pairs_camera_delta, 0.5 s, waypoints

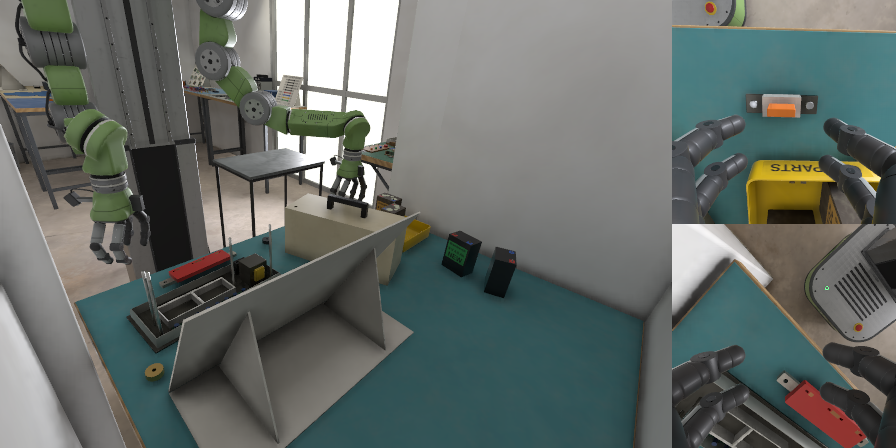R -460 61 706, -8 89 45, -9 -46 89, 60, tips 18 -37 138, 18 38 138, -18 38 139, -18 -38 139. L 41 -79 1103, -7 89 45, 69 -28 67, 64, tips 18 40 146, 18 -40 146, -18 -40 147, -18 40 147. Base. Camera 494, 7 -89 -45

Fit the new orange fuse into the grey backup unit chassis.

R: position x=-1 y=+0 z=+0 rotation rx=+0.0 ry=+0.0 rz=-0.1 grip=-1 thumb thumb_x=+0 thumb_y=+1 thumb_z=+0 index index_x=+0 index_y=-1 index_z=+0 middle middle_x=+0 middle_y=+0 middle_z=+0 ring ring_x=+0 ring_y=+0 ring_z=+0 | L: position x=-3 y=+17 z=+5 rotation rx=+0.0 ry=+0.1 rz=+0.0 grip=-21 thumb thumb_x=+0 thumb_y=-12 thumb_z=+0 index index_x=+0 index_y=+12 index_z=+0 middle middle_x=+0 middle_y=+12 middle_z=+0 ring ring_x=+0 ring_y=-12 ring_z=+0 | base forward=+0 left=+0 turn_left=+0.0
